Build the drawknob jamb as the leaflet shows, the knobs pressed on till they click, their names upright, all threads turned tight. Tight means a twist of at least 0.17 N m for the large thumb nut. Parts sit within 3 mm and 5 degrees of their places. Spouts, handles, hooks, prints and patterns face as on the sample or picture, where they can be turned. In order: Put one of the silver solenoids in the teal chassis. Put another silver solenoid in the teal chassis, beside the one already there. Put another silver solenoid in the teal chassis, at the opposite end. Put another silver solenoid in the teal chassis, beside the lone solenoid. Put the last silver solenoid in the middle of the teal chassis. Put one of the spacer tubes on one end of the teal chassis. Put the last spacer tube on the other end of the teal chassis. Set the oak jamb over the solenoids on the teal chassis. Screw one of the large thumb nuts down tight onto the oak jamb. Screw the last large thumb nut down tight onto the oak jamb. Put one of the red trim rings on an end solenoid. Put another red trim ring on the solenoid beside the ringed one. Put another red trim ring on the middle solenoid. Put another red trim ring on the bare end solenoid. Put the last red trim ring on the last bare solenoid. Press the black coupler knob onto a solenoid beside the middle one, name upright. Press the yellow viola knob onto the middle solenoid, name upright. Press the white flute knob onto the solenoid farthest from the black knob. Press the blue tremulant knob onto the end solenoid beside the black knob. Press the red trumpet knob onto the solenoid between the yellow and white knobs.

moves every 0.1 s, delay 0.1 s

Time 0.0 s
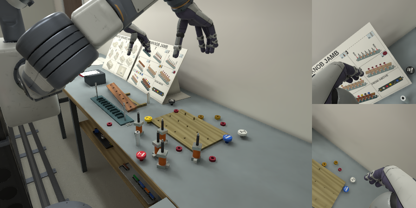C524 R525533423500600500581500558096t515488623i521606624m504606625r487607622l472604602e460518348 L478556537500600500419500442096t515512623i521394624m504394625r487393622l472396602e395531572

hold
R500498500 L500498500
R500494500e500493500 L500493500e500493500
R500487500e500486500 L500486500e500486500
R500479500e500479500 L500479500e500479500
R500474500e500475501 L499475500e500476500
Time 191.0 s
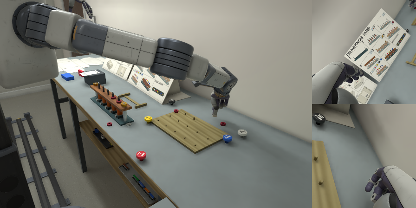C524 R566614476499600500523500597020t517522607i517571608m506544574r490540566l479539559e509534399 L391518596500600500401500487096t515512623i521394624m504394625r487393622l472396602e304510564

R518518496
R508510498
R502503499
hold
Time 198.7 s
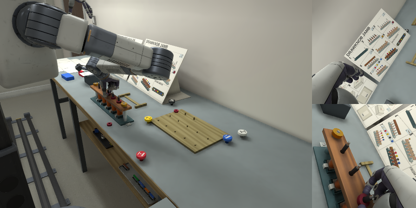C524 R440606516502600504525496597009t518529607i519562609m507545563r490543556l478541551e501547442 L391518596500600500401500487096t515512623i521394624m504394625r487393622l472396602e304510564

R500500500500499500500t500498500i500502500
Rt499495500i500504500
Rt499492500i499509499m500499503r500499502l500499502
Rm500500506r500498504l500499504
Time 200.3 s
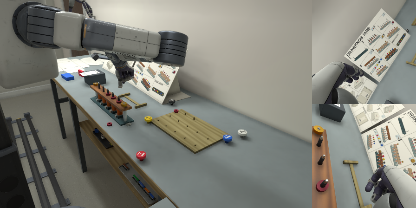C524 R461594512501600503508497600019t517523606i517571607m507543574r490540566l479539560e511531423 L391518596500600500401500487096t515512623i521394624m504394625r487393622l472396602e304510564

R556516493499486500500
R556518492499485500500
R556517492500486500500
R555517492500487500500
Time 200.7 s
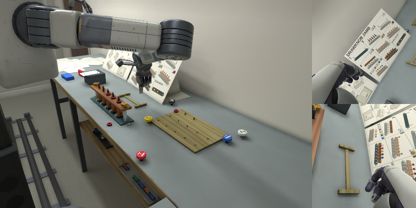C524 R483600509500600501489499599019t517523606i517571607m507543574r490540566l479539560e512523411 L391518596500600500401500487096t515512623i521394624m504394625r487393622l472396602e304510564

R554516493500487500500
R553517493499486500500
R553519492499486500500
R551521492499486500500
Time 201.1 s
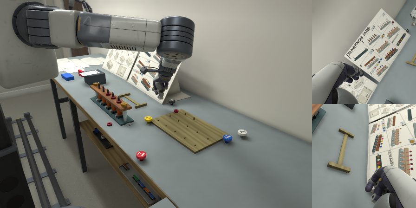C524 R504606506500600501473499596019t517523606i517571607m507543574r490540566l479539560e512523409 L391518596500600500401500487096t515512623i521394624m504394625r487393622l472396602e304510564

R544522493500488500500
R533523496500492499500
R520521497500496499500
R508512499
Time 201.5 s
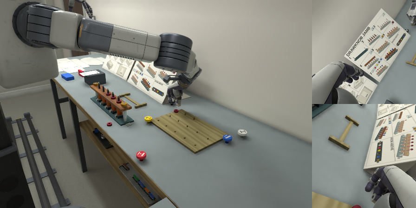C524 R523616503499600500458500591019t517523606i517571607m507543574r490540566l479539560e510534413 L391518596500600500401500487096t515512623i521394624m504394625r487393622l472396602e304510564

hold
hold
hold
R500507500
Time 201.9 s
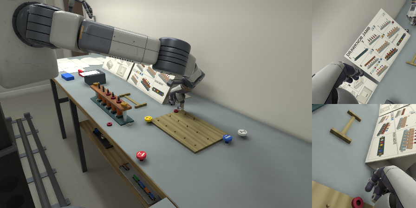C524 R524618502500600500457500590019t517523606i517571607m507543574r490540566l479539560e510535414 L391518596500600500401500487096t515512623i521394624m504394625r487393622l472396602e304510564

R501514501
R500518500
R500515500e498506505
R500510499e499502503
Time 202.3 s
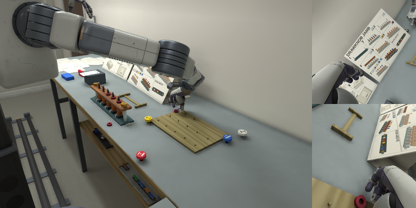C524 R524623503500600500457500590019t517523606i517571607m507543574r490540566l479539560e509538415 L391518596500600500401500487096t515512623i521394624m504394625r487393622l472396602e304510564

hold
hold
hold
Rt500505500i501490500
R500500501500499500500
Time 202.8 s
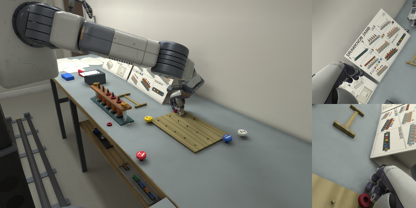C524 R524624502500600500457500590019t517523606i517571607m507543574r490540566l479539560e509538416 L391518596500600500401500487096t515512623i521394624m504394625r487393622l472396602e304510564

Ri500495500
R500500500500500500500i500497500
hold
R500500499500500500500t500502500
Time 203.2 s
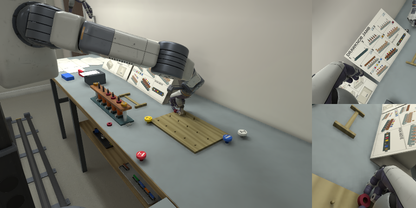C524 R524624503500600500457500590011t517528606i518564608m507543574r490540566l479539560e509538416 L391518596500600500401500487096t515512623i521394624m504394625r487393622l472396602e304510564

R500500500t500500499i500499499
Rt501502498i501497498m500500498r500500498l500500498
Rt501504498i501494497m500500497r500500497l501500497
Ri501495498m500500497
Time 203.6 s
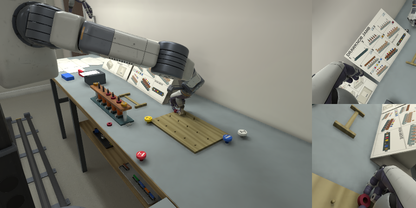C524 R524624502500600500457500590010t517528606i518562607m507543574r490540566l479539559e509538416 L391518596500600500401500487096t515512623i521394624m504394625r487393622l472396602e304510564

Rt500505499i501494498m500500497r500500497l501501497
R500496500m500500497r500500497
R499489500i501493497m500500497l500500498
R492483503500498500500m500500497r500500497l500500498
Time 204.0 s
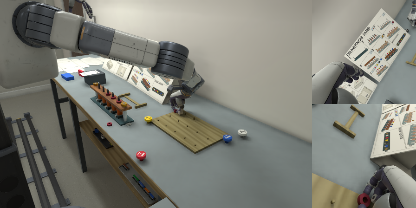C524 R524624502500600500457500590008t518530606i518562608m507543570r490540562l479540556e509538416 L391518596500600500401500487096t515512623i521394624m504394625r487393622l472396602e304510564

R480481507500496500500
R467481512500491500500m500500497r500501497l500501498
R457480515500486500500e502490507
R452482517500481500500m500500497l500501498e501491514
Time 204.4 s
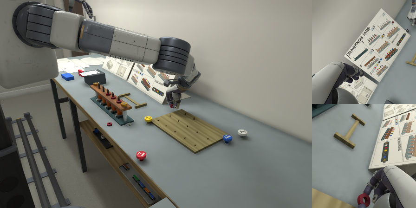C524 R515616506500600500450500586008t518530607i518562608m507543566r490541558l479540553e510534416 L391518596500600500401500487096t515512623i521394624m504394625r487393622l472396602e304510564

R451483517500480500500m500501498r499501498e501491520
R451484517500479501500
R450484517500479501500
R450484518500479501500m500501499r500502499l500501499
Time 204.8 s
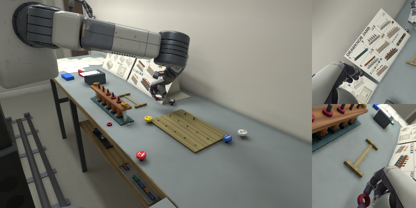C524 R499610512500600500431500572009t518530607i518562608m507544564r490542556l478541552e511531422 L391518596500600500401500487096t515512623i521394624m504394625r487393622l472396602e304510564

R450484518500479500500e495495531
R450484518500479500500e494493532
R450484518500480500500
R450485517500480500500
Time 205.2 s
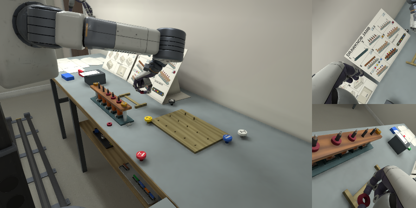C524 R477603520500600501412500547009t518530607i518563608m507545563r490543556l478542551e508530436 L391518596500600500401500487096t515512623i521394624m504394625r487393622l472396602e304510564

R450484518500479500500
R451485517500479500500e484496540
R451485517500480501500e481496542
R451485518500480501500e478495542
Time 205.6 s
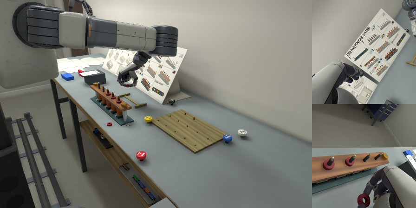C524 R460598526500600500403500524009t518530607i518563608m507545563r490543556l478542551e504529447 L391518596500600500401500487096t515512623i521394624m504394625r487393622l472396602e304510564

R451485518500480500500
R450487518500480500500
R449489517500480500500
R450494517500481500500e464500540
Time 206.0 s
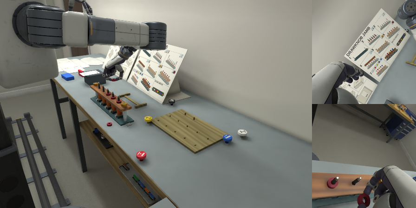C524 R442592533500600500400500497009t518530607i518563608m507545563r490543556l478542551e495528463 L391518596500600500401500487096t515512623i521394624m504394625r487393622l472396602e304510564

R454500516500484500500e463501537
R465508512500489500500
R480516507500494500500
R493516503
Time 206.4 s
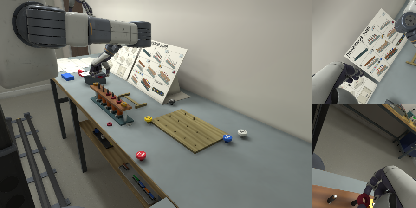C524 R424592539500600500403500476009t518530607i518563608m507545563r490543556l478542551e482529478 L391518596500600500401500487096t515512623i521394624m504394625r487393622l472396602e304510564

R499509500
hold
hold
hold
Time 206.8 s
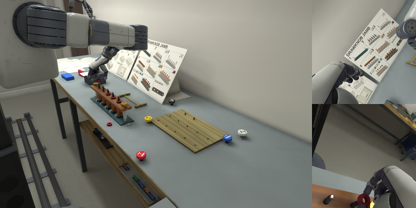C524 R422596540500600500404500474009t518530607i518563608m507545563r490543556l478542551e479531479 L391518596500600500401500487096t515512623i521394624m504394625r487393622l472396602e304510564

R500502501500500499500t498504498
R500504501500500498500
R500506501
R500506500
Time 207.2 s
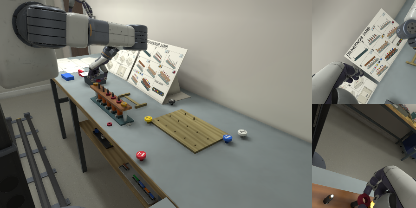C524 R422597540501600500404501474009t517530607i518563608m507545563r490543556l478542551e479531479 L391518596500600500401500487096t515512623i521394624m504394625r487393622l472396602e304510564

R500508500
R500511500
R500515500
R500518500e496517497
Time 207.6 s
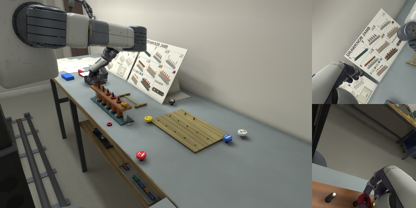C524 R422601540502600500404502474009t516530607i518563608m507545563r490543556l478542551e478534479 L391518596500600500401500487096t515512623i521394624m504394625r487393622l472396602e304510564

R499516500e495519497
R500512500e496516497
R500507500
R500503500
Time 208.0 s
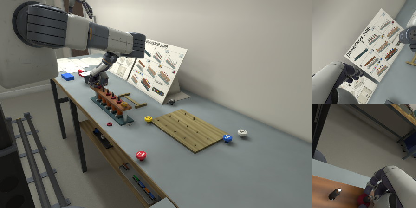C524 R422606540501600500404501474009t516530607i518563608m507545563r490543556l478542551e476539479 L391518596500600500401500487096t515512623i521394624m504394625r487393622l472396602e304510564

hold
hold
Rt501502499i501496499
R500500500500499500500t499500500i500499500e499505499
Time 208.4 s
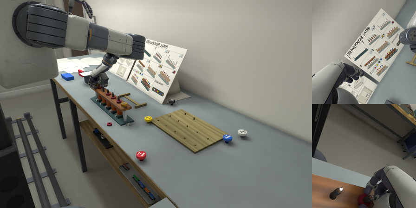C524 R422607540502600500404502474009t516530607i518563608m507545563r490543556l478542551e476540478 L391518596500600500401500487096t515512623i521394624m504394625r487393622l472396602e304510564

Rt500498500i500502500
Rt499495500i499504499
Rt500492501i499508500m500499503r500499502l500499501
Rt500494500i499507500m500499507r500496504l501497503
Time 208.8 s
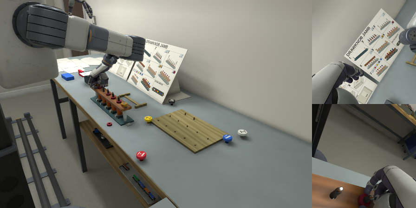C524 R422607540502600500404502473012t516528607i518565608m507545563r490543556l478542551e476541478 L391518596500600500401500487096t515512623i521394624m504394625r487393622l472396602e304510564

Rt501498500m500498507r500499505l500498504
R500494500t501500499m500499507r500499503l501498506
R500483500m500500505r500500506
R502472495500497500500l501500504
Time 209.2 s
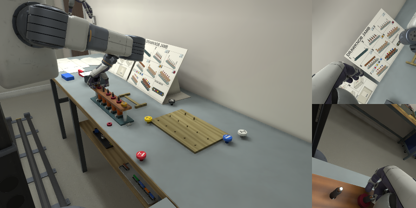C524 R422606540502600500404502473019t517523607i517571608m507543570r490541560l478539555e476541478 L391518596500600500401500487096t515512623i521394624m504394625r487393622l472396602e304510564

R505466487500493500500r500499505
R509470478500487500500r500500502l500500502
R511480472500483500500
R512491469500480500500m500500501e513492492
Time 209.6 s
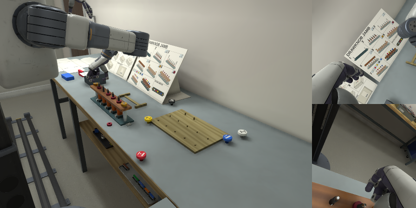C524 R424594534502600501408502462020t517523606i517571608m507544574r490540566l479539559e482535475 L391518596500600500401500487096t515512623i521394624m504394625r487393622l472396602e304510564

R512497468500479500500e512493492
R513499468499478500500
R513499467499478500500
R513499467499479500500
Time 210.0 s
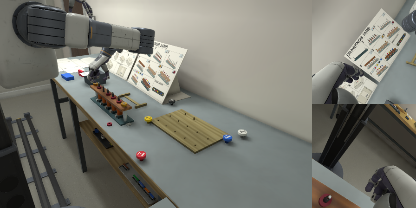C524 R428592523502600501420502440020t517523606i517571608m507544574r490540566l478539560e486533472 L391518596500600500401500487096t515512623i521394624m504394625r487393622l472396602e304510564

R512499467499479500500
R512500468499479500500
R512500468499479500500e511495489
R513500468499479500500e511494489
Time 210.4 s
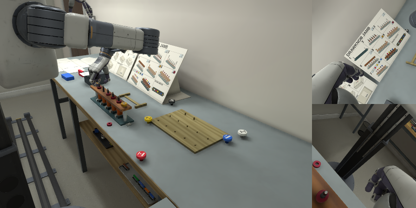C524 R433592510501600501440502420020t517523606i517571608m507544574r490540566l478539560e490533468 L391518596500600500401500487096t515512623i521394624m504394625r487393622l472396602e304510564

R512500468499479500500e511495488
R513501467499479500500e511497487
R512502467499479500500e510497488
R513505468500479500500e509498488
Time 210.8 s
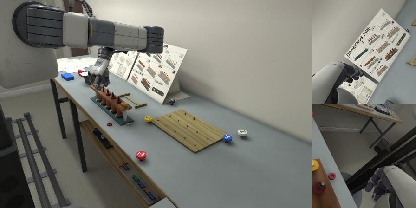C524 R437592498500600501465501406020t517523606i517571608m507544574r490540566l478539560e495531463 L391518596500600500401500487096t515512623i521394624m504394625r487393622l472396602e304510564

R512507468499479500500e509495489
R512510469499479500500e507488493
R511513470499479500500e505490495
R510518474500479500500e504496495
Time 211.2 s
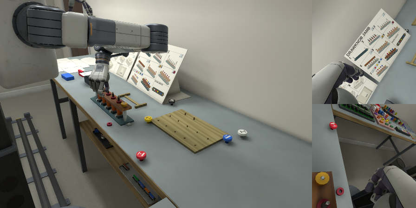C524 R442594485500600501492501400020t517523606i517571608m507544574r490540566l478539560e498529459 L391518596500600500401500487096t515512623i521394624m504394625r487393622l472396602e304510564

R509524477500479500500
R507532483499482500500
R504543489499487500500
R502547495500492500500
